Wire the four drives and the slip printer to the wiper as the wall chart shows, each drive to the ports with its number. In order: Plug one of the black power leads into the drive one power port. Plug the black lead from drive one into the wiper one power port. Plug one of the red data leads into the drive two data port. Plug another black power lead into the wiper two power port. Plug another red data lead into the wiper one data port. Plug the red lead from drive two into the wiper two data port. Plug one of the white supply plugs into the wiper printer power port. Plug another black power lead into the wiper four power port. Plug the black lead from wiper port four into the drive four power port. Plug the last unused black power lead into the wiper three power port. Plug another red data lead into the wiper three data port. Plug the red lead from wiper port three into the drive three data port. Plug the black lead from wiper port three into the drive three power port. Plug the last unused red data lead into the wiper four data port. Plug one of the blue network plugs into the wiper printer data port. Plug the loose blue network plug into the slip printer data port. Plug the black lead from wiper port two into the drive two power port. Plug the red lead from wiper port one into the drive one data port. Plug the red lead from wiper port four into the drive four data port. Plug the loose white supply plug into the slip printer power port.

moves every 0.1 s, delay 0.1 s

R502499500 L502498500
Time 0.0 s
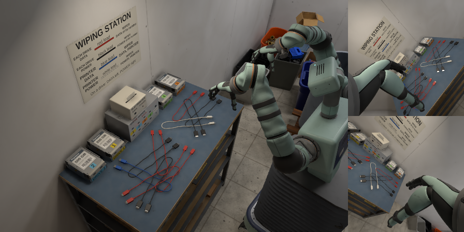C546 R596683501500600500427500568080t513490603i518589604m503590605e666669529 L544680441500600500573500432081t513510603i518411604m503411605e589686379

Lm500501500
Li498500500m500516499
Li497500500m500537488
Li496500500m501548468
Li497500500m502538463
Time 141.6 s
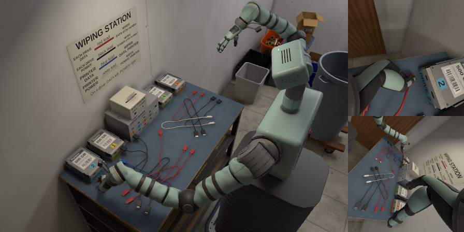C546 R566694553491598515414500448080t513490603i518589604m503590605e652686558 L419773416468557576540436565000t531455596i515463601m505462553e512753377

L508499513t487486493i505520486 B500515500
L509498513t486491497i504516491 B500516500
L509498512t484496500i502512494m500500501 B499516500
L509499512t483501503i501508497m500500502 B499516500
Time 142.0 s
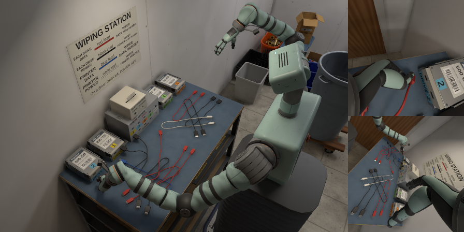C546 R562694548491598515414500448080t513490603i518589604m503590605e648686553 L419773417468557576540436565000t531454596i515461603m505462553e510755373

L510498513t483504504i501505498 B500516500
L510498514t483508505i500501499m500501503 B500517500
L509499514 B500517500
L509499513i500502499m500501503 B500516500
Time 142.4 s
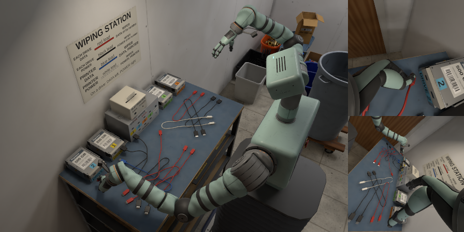C546 R559694542491598515414500448080t513490603i518589604m503590605e644686546 L419773417468557576540436565000t530458599i514458604m505463556e507757370

L510499513 B499516500
L510498513t484504502i501505498m500500502 B499517500
L510498512t485501501i501508497 B500516500
L509499512t490494498i502511496 B500516500
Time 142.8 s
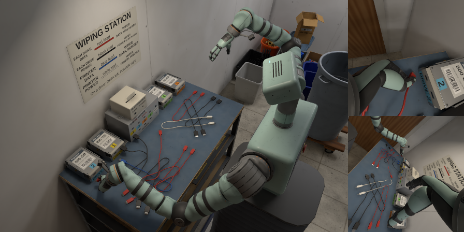C546 R555694536491598515414500448080t513490603i518589604m503590605e640686540 L419773417468557576540436565000t523466603i514453605m505463558e505759367

L508499513t496489496e501502503 B500515500
L508499512t498487495i502513495m500500499e501502503 B500515500
L508498511t499486495i502514495 B500514500
L508498510t499486495i503515494 B499513500
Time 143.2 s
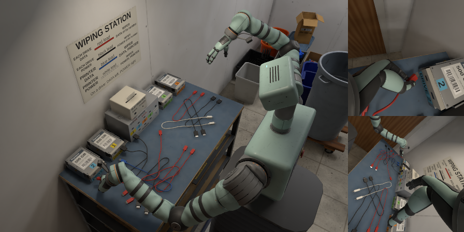C546 R551694530491598515414500448080t513490603i518589604m503590605e636686535 L419773417468557576540436565000t520467603i513453606m505463558e502760364

L508498509t499485494i503516493m500500499 B499513500
L508498509i503518492 B500512500
L507498509t498485494i503519492 B500511500
L505499508t497484493i503519491m500500499 B500510500
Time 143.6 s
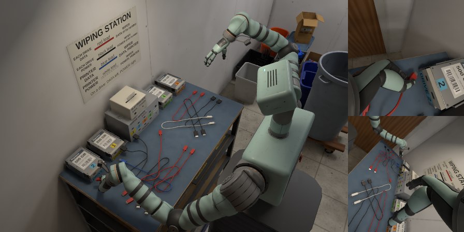C546 R548694525491598515414500448080t513490603i518589604m503590605e634686530 L419773416468557576540436565000t524466603i515453606m505463557e501761362

L505499507t496483492i502520490 B500509500
L505498506 B500508500
L505498505t495484492i504520490m500500499 B500507500
L504498504t489485493i504521489 B500505500
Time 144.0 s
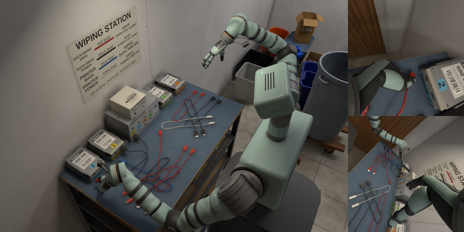C546 R546694522491598515414500448080t513490603i518589604m503590605e632686527 L419773416468557576540436565000t527462601i514456605m505463556e500762360

L503498503t489484493i505522488 B500504500
L503498502 B500503500
L502498501t490482491i505523487m500500499 B500502500
Lt489481490i505524486
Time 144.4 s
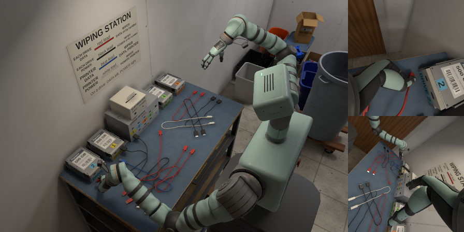C546 R545694521491598515414500448080t513490603i518589604m503590605e631686526 L419773417468557576540436565000t528462601i514456604m505463556e499762360

hold
Lt490480489i506525485
Lt489482491i505523487
Lt488485493i504520489
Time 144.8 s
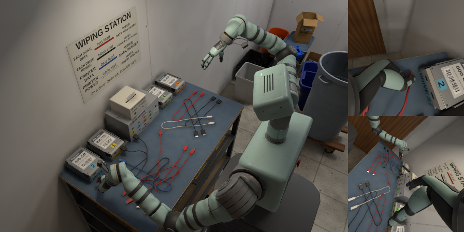C546 R545694521491598515414500448080t513490603i518589604m503590605e631686526 L419773417468557576540436565000t529461600i514458604m505463555e499762360

Lt487489496i503515492
Lt486494499i502511495m500500501
Lt485499501i501506498
Lt486497500i501508497m500500502
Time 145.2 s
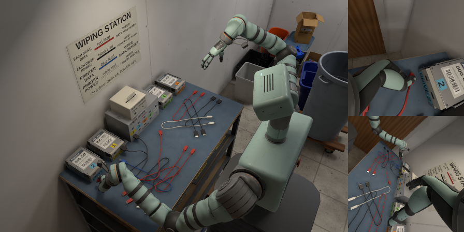C546 R545694521491598515414500448080t513490603i518589604m503590605e631686526 L419773417468557576540436565000t528463602i514457604m505463555e499762360

Lt487494498i502510496
Lt490491497i502513495
Lt493488496i503515494
hold
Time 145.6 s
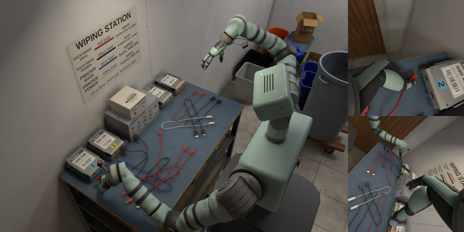C546 R545694521491598515414500448080t513490603i518589604m503590605e631686526 L419773417468557576540436565000t523467603i513454606m505463557e499762360

Lt494486495i503517493
L500499499503504501500t494484494i500519491
L498500500507509502500t495482492i500520490
L498500499510511502500t496482492m500500499
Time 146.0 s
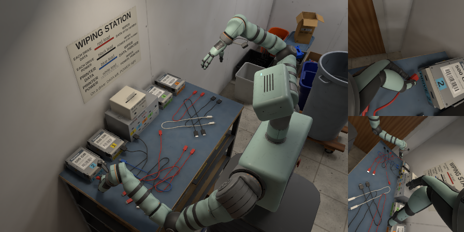C546 R545694521491598515414500448080t513490603i518589604m503590605e631686526 L419773417471554579544434561000t523467604i514454606m505463557e499762358

L498501498511511502500t496482492i504520491
L498502499511512502500t494482492i504520490m500500498
L498501499511512502500i504521490
L499501499511512501500i505522489
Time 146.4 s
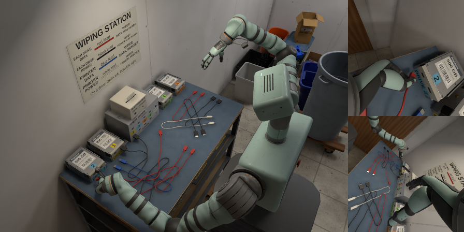C546 R545694521491598515414500448080t513490603i518589604m503590605e631686526 L418773418487538591556427539000t527463602i514456605m505463555e500762352

L499501498511512500500t490483492i505523488m500500499
L498502498511511500500t489482491i505523487m500499499
L498502499511511499500t489481491i505523487m500499498
L499502500510512499500
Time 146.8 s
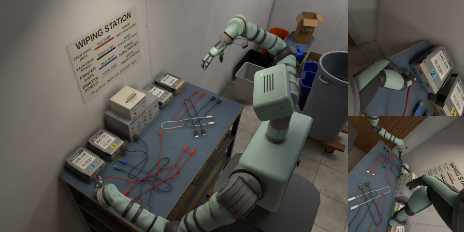C546 R545694521491598515414500448080t513490603i518589604m503590605e631686526 L417774418501525597560422519000t529462601i514458604m505463554e498761351

L498502500510511499500
L499501499507508499500
Lt487487495i503518491
L501499499t486492497i502513494m500500501
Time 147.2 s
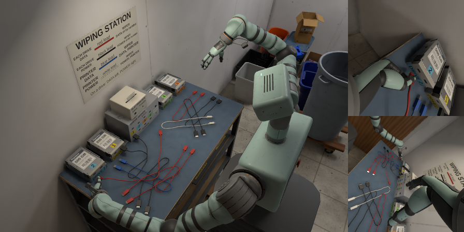C546 R545694521491598515414500448080t513490603i518589604m503590605e631686526 L417775418516513598560420501000t529461601i514458604m505462553e496759352

Lt485497500i501508497m500501502
hold
Lt486493499i501510496m500501502
Lt488491497i502513495m500500502
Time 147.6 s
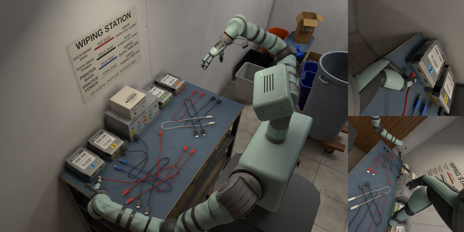C546 R545694521491598515414500448080t513490603i518589604m503590605e631686526 L417775418515513598560420501000t526465603i514455606m505463555e496759352

Lt491489496i503515494
L501498499501500500500t492487495i503516493
Li504518492
L500499500500500501500t493486494i503519491m500500499
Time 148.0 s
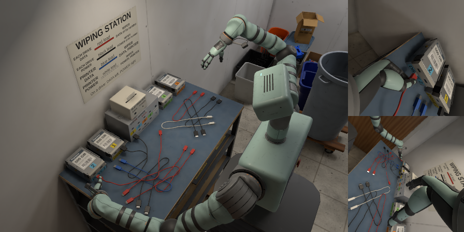C546 R545694521491598515414500448080t513490603i518589604m503590605e631686526 L417775418515512598560420500000t524466604i514454606m505463556e496759352

L498500501500499504500t493485494i504520491
L498500501500499506500t493484493
L498500501500499506500t493484493i504521490m500500499
L498500501500499505500t493483492i504522489
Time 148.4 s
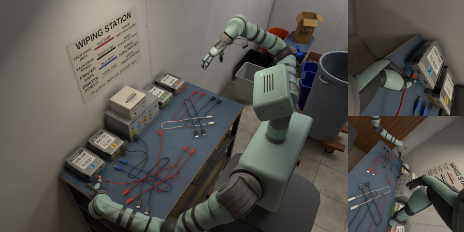C546 R545694521491598515414500448080t513490603i518589604m503590605e631686526 L416776419513513598566425501000t525464603i514455606m506463555e497760353

hold
Lt492482492i505523488m500500499
hold
Lt490481491i505524487
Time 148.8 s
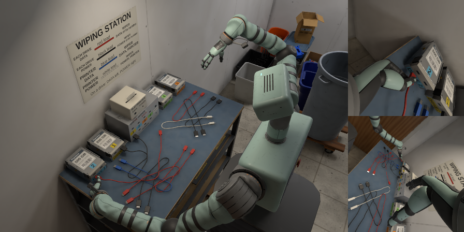C546 R545694521491598515414500448080t513490603i518589604m503590605e631686526 L415776419513514598567426502000t528462602i514457605m506463554e497760353

L501498500
Lt489481491i505523487m500499499
hold
hold
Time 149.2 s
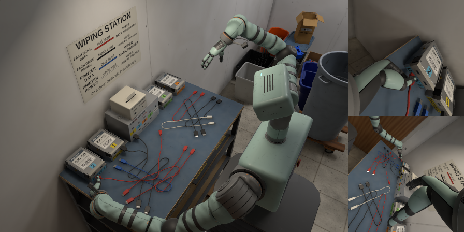C546 R545694521491598515414500448080t513490603i518589604m503590605e631686526 L415776419513514598567426502000t529461601i514458605m506462554e497760353

L502497498t488483492i505522488m500500499
L504497497t487486494i504519490
L504497497t487488495i504518491
L504497497i503517492
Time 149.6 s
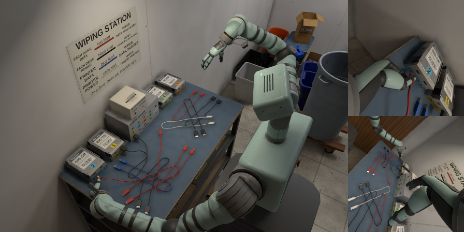C546 R545694521491598515414500448080t513490603i518589604m503590605e631686526 L416775418513514598567426502000t529461602i514458605m506462553e498761352

Lt487489496i503516493
Lt487490496i503515493
hold
Lt487489496
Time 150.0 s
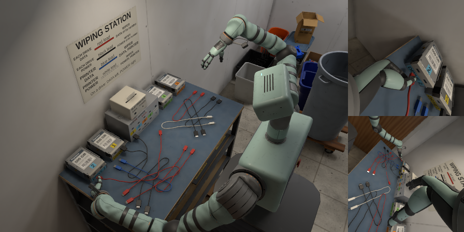C546 R545694521491598515414500448080t513490603i518589604m503590605e631686526 L417775418513514598567426502000t529463602i514458605m506462553e498761352

Lt487489496
Li503514494
L501498499501500501500
L500499499501500506500
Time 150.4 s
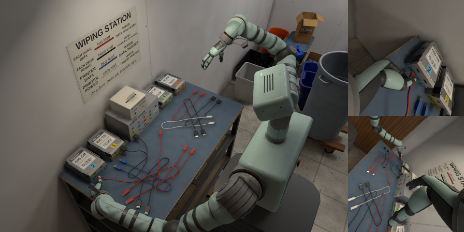C546 R545694521491598515414500448080t513490603i518589604m503590605e631686526 L417775418513513598568426501000t528463602i514457605m506462553e498761352

L500499500500500511500
L500499500500500513500
L500499500501500513500
L500499500501499513500t487490497
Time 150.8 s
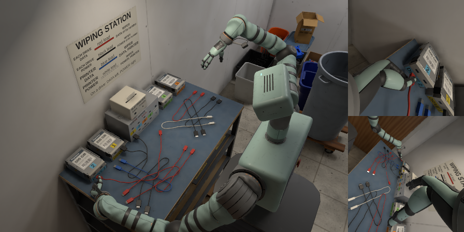C546 R545694521491598515414500448080t513490603i518589604m503590605e631686526 L416775418511515598578438501000t528463602i514457605m506462553e502764352

L500500500500499514500
L500500501500500514500
L499499500501500514500
L500499500501499513500
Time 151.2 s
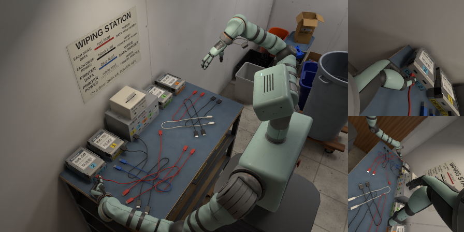C546 R545694521491598515414500448080t513490603i518589604m503590605e631686526 L416776419507516598590456501000t528463602i514457605m506462553e505766353

L500500500501499512500
L500499500501500508500
hold
hold
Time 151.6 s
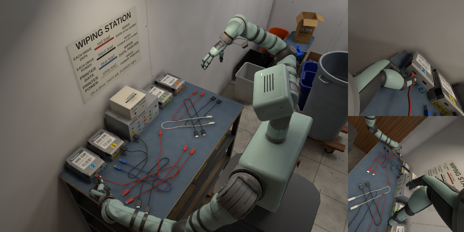C546 R545694521491598515414500448080t513490603i518589604m503590605e631686526 L416776419504516599595469501000t528463602i514457605m506462553e507767354

L500499500502497498500
L500499501504494496500
L499499501504495497500
L499499502502497499500
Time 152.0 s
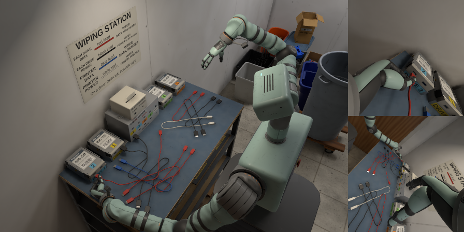C546 R545694521491598515414500448080t513490603i518589604m503590605e631686526 L415776419499512599594466505000t528463602i514457605m506462553e508768356

L499498502500499500500
L499498501500501501500
L500499500500503500500
L500499500500505500500
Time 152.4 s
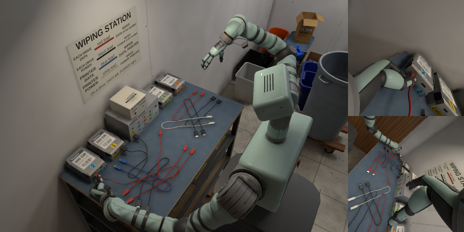C546 R545694521491598515414500448080t513490603i518589604m503590605e631686526 L414776420499511599594466505000t528463602i514457605m506462553e507768356

L499499500500506500500
L498499499500506500500
L497498499500505500500
L497498499500503500500
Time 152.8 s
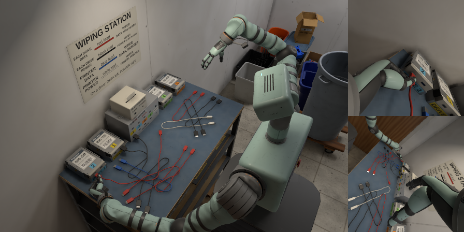C546 R545694521491598515414500448080t513490603i518589604m503590605e631686526 L414776420508511599594466497000t528464603i514458605m506462553e504765356

hold
L498498500
hold
hold
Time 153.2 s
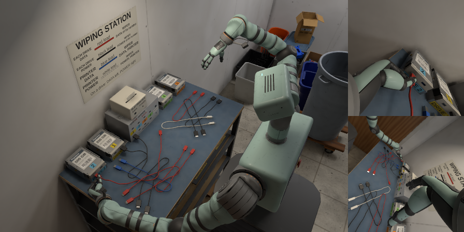C546 R545694521491598515414500448080t513490603i518589604m503590605e631686526 L414776420509511599594466495000t528464603i514458605m506462553e503765356

L500498499500499500500
L501498499500498500500
L502499500500498500500
L502499501500498500500
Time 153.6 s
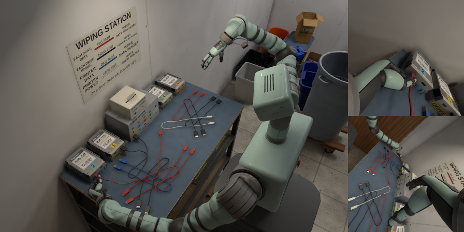C546 R545694521491598515414500448080t513490603i518589604m503590605e631686526 L414777420507511599594465497000t528464603i514458605m506462553e504766355

hold
L500498500501501500500
L498498500501502500500
L497498499500502500500
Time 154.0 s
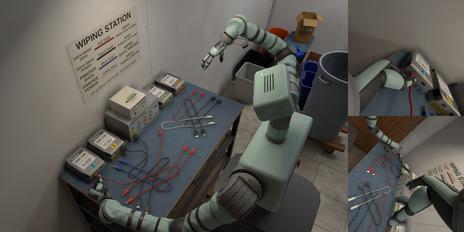C546 R545694521491598515414500448080t513490603i518589604m503590605e631686526 L414776420508511599594466496000t528464603i514458605m506462553e504765356

hold
L498498500
hold
hold
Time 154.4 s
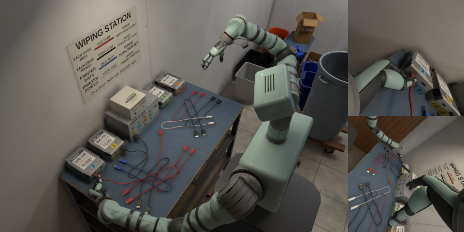C546 R545694521491598515414500448080t513490603i518589604m503590605e631686526 L414776420509511599594465495000t528465603i514459605m506462553e503765356

L498498500500502500500
L497498499500504500500
L496498499500505500500
L496498500500505500500
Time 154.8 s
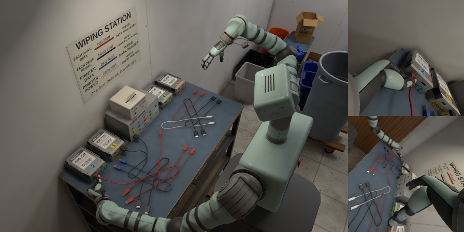C546 R545694521491598515414500448080t513490603i518589604m503590605e631686526 L413776420514511598593465491000t528465603i514459605m506462553e500763356

L497498501500500500500
L498497502500496500500
L497497503500498500500
L496497502500501500500
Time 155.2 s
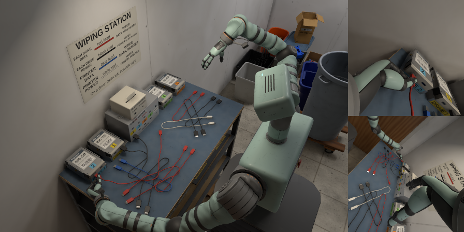C546 R545694521491598515414500448080t513490603i518589604m503590605e630686526 L413776420514511598593465491000t528466603i514460604m506462553e500763356

hold
hold
hold
L499497500
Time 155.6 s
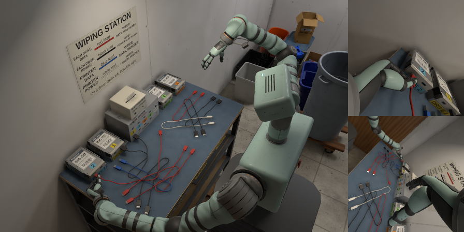C546 R545694521491598515414500448080t513490603i518589604m503590605e630686526 L413777420514512598593465490000t528467604i514460604m506462553e500763356

L502497499
L503498498
L504498498
L504498498
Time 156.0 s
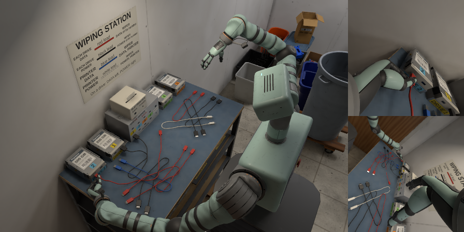C546 R545694521491598515414500448080t513490603i518589604m503590605e631686526 L414776420514511598593465491000t528464603i514458605m506462553e501764355

hold
hold
L501498499
hold
L500499500502499501500
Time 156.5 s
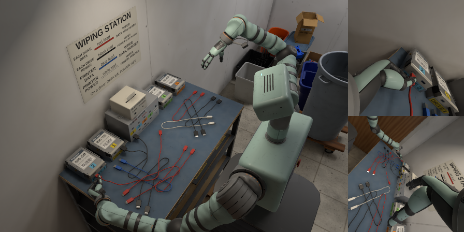C546 R545694521491598515414500448080t513490603i518589604m503590605e631686526 L415776419514511598593465491000t528464603i514458605m506462553e502764354

L499500500503497501500
L499499501502495500500
L500498502501496500500
L499499500500501500500
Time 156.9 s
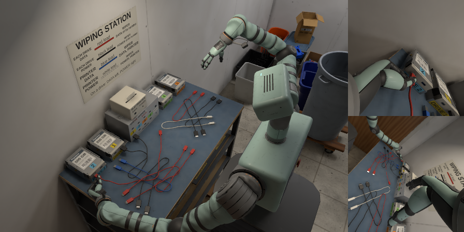C546 R545694521491598515414500448080t513490603i518589604m503590605e631686526 L414776420509509599594466495000t528464603i514458605m506462553e504765356

L497499500500505500500
L497498500500502500500
L498498501500498500500
L499498502
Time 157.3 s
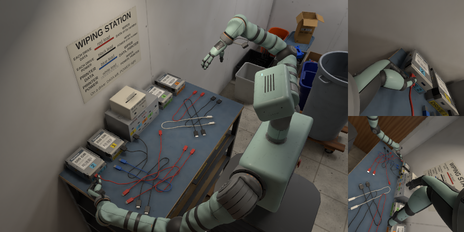C546 R545694521491598515414500448080t513490603i518589604m503590605e631686526 L413777420512509599594466492000t528465603i514459605m506462553e502764356

L499498502500499500500
hold
hold
L501498499499500501500
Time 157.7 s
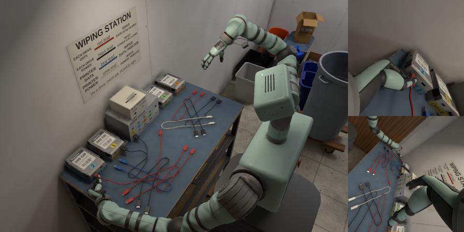C546 R545694521491598515414500448080t513490603i518589604m503590605e631686526 L413777420510509599594466493000t528465603i514459605m506462553e502764356

L503498498
L503498499498500501500
L503499500498500501500
L501499499499500501500
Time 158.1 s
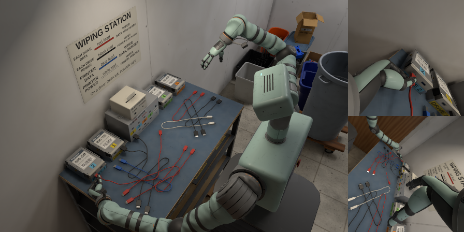C546 R545694521491598515414500448080t513490603i518589604m503590605e631686526 L414777420510511599594467494000t528464603i514458605m506462553e503765355

L500498500
L499498501500499501500
L499498501500498500500
L498498501500501500500
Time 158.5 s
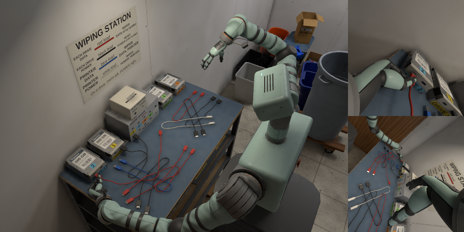C546 R545694521491598515414500448080t513490603i518589604m503590605e631686526 L414777420509512599595468495000t528464603i514458605m506462553e503765355

L497498501500504500500
L497498501500502500500
L498498501501499500500
L499498501501498500500
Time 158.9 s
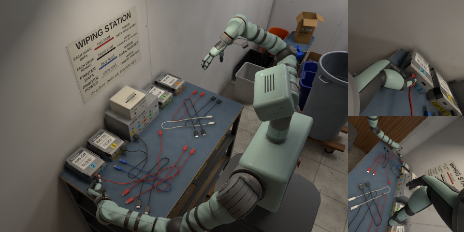C546 R545694521491598515414500448080t513490603i518589604m503590605e631686526 L413777420511512599594468493000t528465603i514459605m506462553e502764356

hold
hold
hold
L498497501499502499500
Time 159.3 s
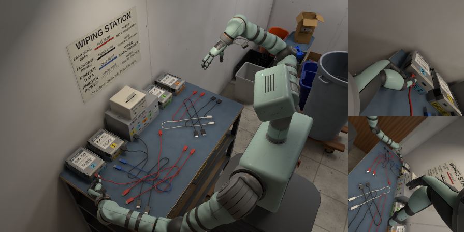C546 R545694521491598515414500448080t513490603i518589604m503590605e631686526 L413777420510512599594468494000t528465603i514459605m506462553e502764356

L498497501499503498500
L498498502501499500500
L499499503502496501500
L498498503500499500500
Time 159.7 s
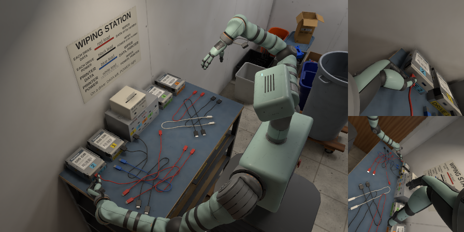C546 R545694521491598515414500448080t513490603i518589604m503590605e631686526 L413777420510511599594467494000t528465603i514459605m506462553e502764356

L497497502498504499500
L497498502499502499500
L497498503501499500500
L498498503501498500500
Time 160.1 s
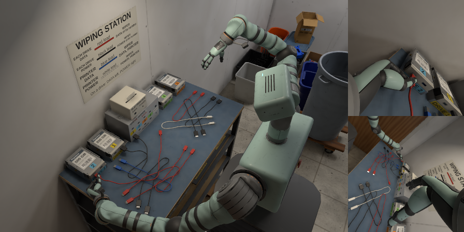C546 R545694521491598515414500448080t513490603i518589604m503590605e630686526 L413777420512512599594466492000t528466603i514460604m506462553e501763356

hold
hold
L499498503500497500500
L500498503500494500500
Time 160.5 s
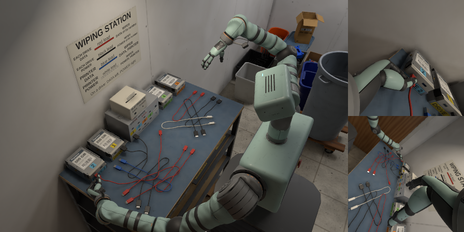C546 R545694521491598515414500448080t513490603i518589604m503590605e630686526 L413777420510512599594466494000t528466603i514460604m506462553e502764356

L500498504501494501500
L499498504502496501500
L497498504500500499500
L496497504498503498500
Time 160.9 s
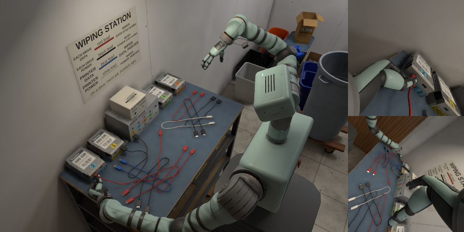C546 R545694521491598515414500448080t513490603i518589604m503590605e630686526 L413777421504510599594467500000t528466603i514460604m506462553e504765356

L497497504500501499500
L497498505502498501500
hold
L496497504499501500500
